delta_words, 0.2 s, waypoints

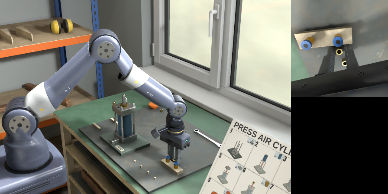R 95 800 1224, -1 100 0, -70 -1 71, 23. Base. Camera 826, -1 40 92, 100 2 0

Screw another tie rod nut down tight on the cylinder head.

R right 0 tipaway 0 close 23 B500500500
